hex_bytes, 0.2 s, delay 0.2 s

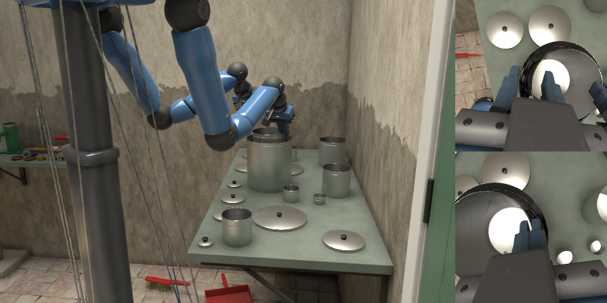R 211 357 1467, 26 85 46, 87 0 -50, 4. L 90 307 1535, 26 85 46, 87 0 -49, 34. Base. Camera 584, -1 28 96, 100 3 0

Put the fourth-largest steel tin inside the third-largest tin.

7FE7F780481381080CFFF7AA7FC88B8277F2810A2A800800800
